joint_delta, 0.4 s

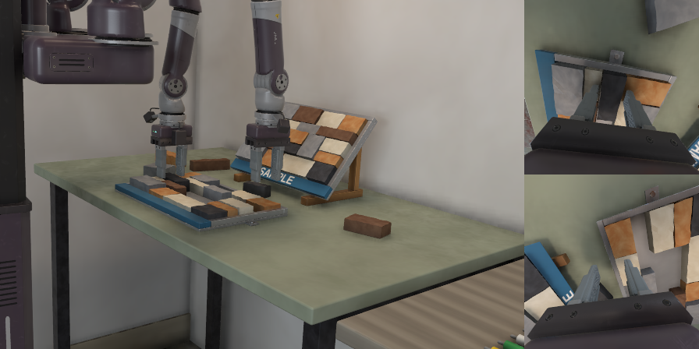R joints -11 65 8 97 -1 10 -79, 439 -117 80, -1 0 -100, -100 0 1, 45. L joints -15 43 56 89 0 -9 -68, 304 125 47, -1 0 -100, 99 12 -1, 46. Torso joints 905. Base. Camera -369 -1373 413, 52 82 -22, 85 -53 5

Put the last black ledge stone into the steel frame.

R470517488466500530488500 L540463495529502513457500 B500500500
